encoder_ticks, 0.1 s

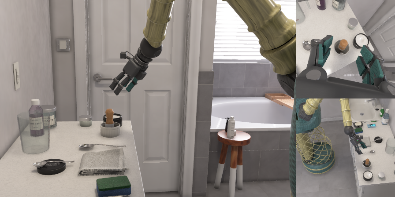R joints 139 -3 -53 122 114 -30 83, 602 -671 225, 49 -41 -77, -64 -77 0, 70. Torso joints 661. Camera 642 667 498, -11 -97 -23, -99 11 2
3624,2012,1443,3432,3343,1702,2996,70,661

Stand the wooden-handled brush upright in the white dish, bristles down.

done
